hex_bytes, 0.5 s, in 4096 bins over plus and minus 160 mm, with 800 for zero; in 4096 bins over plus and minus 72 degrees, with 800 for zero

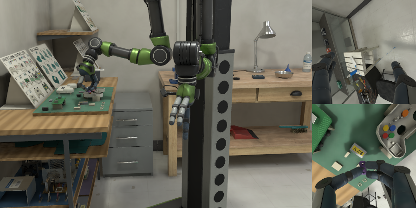R -352 387 1721, 0 100 -1, 61 1 79, 5, tips 0 -11 129, 12 11 130, -12 11 130. L 74 343 996, -17 81 -56, 25 59 77, 126, tips 0 75 145, 12 -74 147, -12 -74 147. Base. Camera 474, 0 26 97, 100 1 0

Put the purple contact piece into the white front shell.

C3EB2E86F8067F7BECFFF800800800800800800800800800800800800800800800000800800800800800800800800800800800800
